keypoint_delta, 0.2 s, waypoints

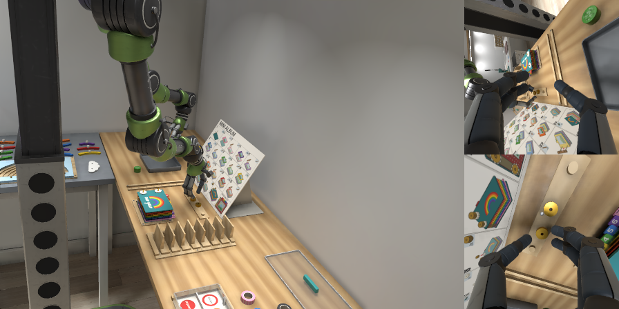R -57 781 1409, 1 100 0, -58 0 -81, 30, tips 0 -24 145, 12 23 147, -12 23 147. L -198 680 1654, -20 50 -84, 4 86 51, 40, tips 0 29 146, 12 -28 147, -12 -28 147. Base. Camera 1629, 5 39 92, 99 -12 0

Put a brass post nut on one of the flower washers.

R498511503503501504498501496t500500500i500501500m500501500 L500500501500504501500497497t500499500i500501500m500501500 B500500500
